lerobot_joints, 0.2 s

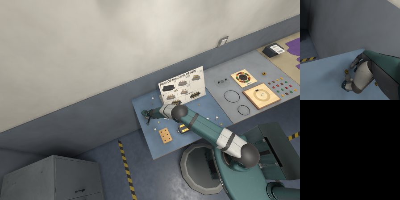R joints 45 79 70 -6 5, 549 -455 14, 4 4 -100, 66 -75 0, 13, tips 18 27 107, 17 67 108, 6 44 75. Torso joints 878. Base. Camera 409 46 1205, 6 -50 -87, -98 12 -13
{"j1.pos": 44.5, "j2.pos": 79.4, "j3.pos": 70.0, "j4.pos": -6.5, "j5.pos": 5.3, "grip.pos": 14, "thumb_x.pos": 17.6, "thumb_y.pos": 27.2, "thumb_z.pos": 106.5, "index_x.pos": 17.2, "index_y.pos": 67.4, "index_z.pos": 107.6, "middle_x.pos": 6.5, "middle_y.pos": 43.7, "middle_z.pos": 74.6, "t1.pos": 878.1, "forward.pos": 0.0, "left.pos": 0.0, "turn_left.pos": 0.0}

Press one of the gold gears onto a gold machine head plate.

{"j1.pos": 44.3, "j2.pos": 79.8, "j3.pos": 68.6, "j4.pos": -5.5, "j5.pos": 8.1, "grip.pos": 14, "thumb_x.pos": 17.5, "thumb_y.pos": 26.8, "thumb_z.pos": 106.4, "index_x.pos": 17.1, "index_y.pos": 66.7, "index_z.pos": 107.6, "middle_x.pos": 6.4, "middle_y.pos": 43.8, "middle_z.pos": 74.2, "t1.pos": 878.2, "forward.pos": 0.0, "left.pos": 0.0, "turn_left.pos": 0.0}
